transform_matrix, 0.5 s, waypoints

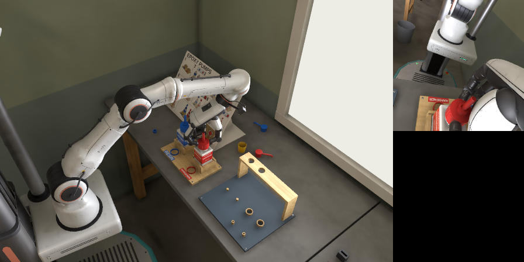R 585 3 952, -8 -13 -99, -96 29 4, 24, tips 23 34 155, 24 95 157, 9 64 89, -14 61 80, -31 60 72. Base. Camera 125 -864 1942, 33 66 -68, 89 -45 -1
matrix: -0.279 -0.957 -0.085 0.585 -0.949 0.288 -0.127 0.003 0.146 0.045 -0.988 0.952; gripper: 0.024; thumb: 0.023 0.034 0.155; index: 0.024 0.095 0.157; middle: 0.009 0.064 0.089; ring: -0.014 0.061 0.080; little: -0.031 0.060 0.072
base: 0.000 0.000 0.000

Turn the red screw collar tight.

matrix: -0.613 -0.782 -0.114 0.585 -0.779 0.622 -0.074 0.004 0.129 0.043 -0.991 0.952; gripper: 0.008; thumb: 0.024 0.045 0.152; index: 0.025 0.086 0.153; middle: 0.009 0.062 0.090; ring: -0.014 0.060 0.080; little: -0.031 0.059 0.072
